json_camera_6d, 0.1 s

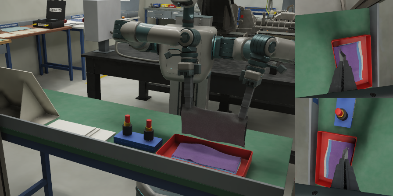R 161 27 1271, 1 99 13, 43 -12 89, 3. L 347 62 1185, -21 95 22, -43 11 -89, 2. Base. Camera 645, 1 -94 -34
{"right": {"position": [0.161, 0.027, 1.271], "rotation": [-0.901, -0.050, 0.431, 0.434, -0.116, 0.894], "gripper": 0.003}, "left": {"position": [0.347, 0.062, 1.185], "rotation": [0.876, 0.286, -0.389, -0.434, 0.113, -0.894], "gripper": 0.002}, "base": [0.000, 0.000, 0.000]}

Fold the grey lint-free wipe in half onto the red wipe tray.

{"right": {"position": [0.144, 0.043, 1.228], "rotation": [-0.904, -0.044, 0.426, 0.428, -0.051, 0.902], "gripper": 0.003}, "left": {"position": [0.329, 0.077, 1.143], "rotation": [0.873, 0.283, -0.397, -0.427, 0.049, -0.903], "gripper": 0.003}, "base": [0.000, 0.000, 0.000]}
